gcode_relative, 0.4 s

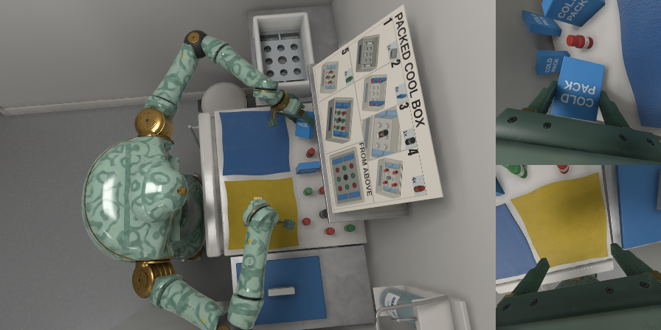R 458 -88 163, 0 0 -100, 0 -100 0, 110. L 642 260 91, 66 -33 -67, -54 42 -73, 72. Base. Camera 423 -138 1277, 1 21 -98, 100 -5 0

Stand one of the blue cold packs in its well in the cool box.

T2 G91 G1 X-3.1 Y0.3 Z-1.4 A11.0 B-6.9 C-10.0 S61.6
